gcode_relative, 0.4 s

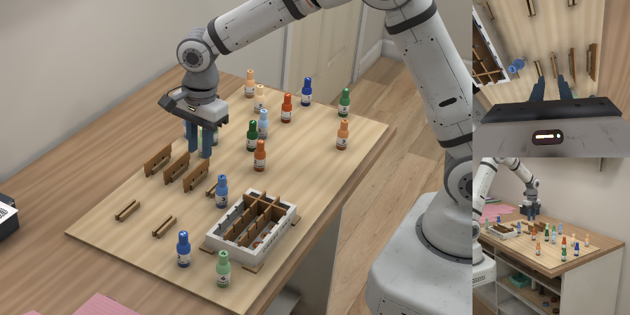R 570 158 102, -1 0 -100, 100 -6 -1, 26. Camera -103 1093 894, 43 -69 -58, -84 -55 3

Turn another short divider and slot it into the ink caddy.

G91 G1 X8.7 Y-1.5 Z-26.9 A0.1 B-0.3 C5.1 S26.0
